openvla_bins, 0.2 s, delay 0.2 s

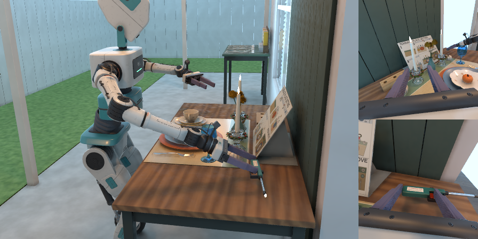R 289 172 1389, 92 40 -1, -14 31 -94, 98. L 172 -196 2064, 64 41 -65, -76 22 -61, 56. Base. Camera 679, -3 -95 -31

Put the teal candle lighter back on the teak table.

128 142 132 128 128 128 195 128 128 128 128 128 128 112 128 128 128
